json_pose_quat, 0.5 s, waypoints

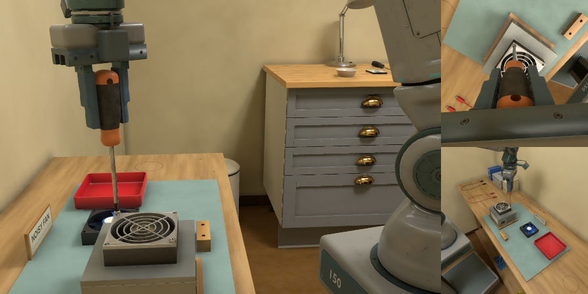R 493 -149 271, -1 1 -100, -89 -46 1, 32. Camera 504 438 408, -27 -91 -30, -96 28 0
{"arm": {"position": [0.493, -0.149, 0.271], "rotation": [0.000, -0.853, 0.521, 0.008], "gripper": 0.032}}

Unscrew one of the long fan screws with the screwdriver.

{"arm": {"position": [0.488, -0.150, 0.276], "rotation": [0.002, -0.626, 0.780, 0.007], "gripper": 0.022}}
